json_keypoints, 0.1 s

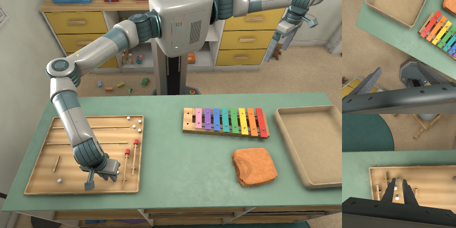R 623 -594 829, 0 0 -100, -53 -85 0, 25. L 431 332 1026, 0 0 -100, 24 -97 0, 128. Base. Camera 960 -454 1658, -53 22 -82, 40 92 -1
{"right": {"points": [623.0, -594.1, 949.4, 635.1, -574.7, 829.4, 610.9, -612.8, 829.3]}, "left": {"points": [430.5, 332.2, 1146.4, 448.8, 260.4, 1026.5, 413.3, 404.1, 1026.4]}, "base": [0.0, 0.0, 0.000]}

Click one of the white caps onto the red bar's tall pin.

{"right": {"points": [623.3, -592.9, 927.8, 635.4, -573.5, 807.9, 611.1, -611.6, 807.8]}, "left": {"points": [430.7, 332.1, 1146.5, 449.1, 260.3, 1026.6, 413.5, 404.0, 1026.5]}}
